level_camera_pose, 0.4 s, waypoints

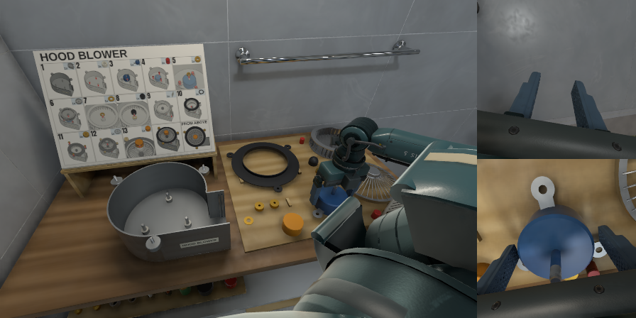R 261 467 395, 0 100 0, 98 0 21, 101. L -179 916 -458, 34 90 -27, 2 -29 -96, 41. Base. Head -40 40. Camera 1312, 0 64 77, 100 0 0
R565617349500600500598500521101 L455729136534590473502471404041 B500500500 E500500

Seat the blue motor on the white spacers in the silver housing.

R565617349500600500598500521072
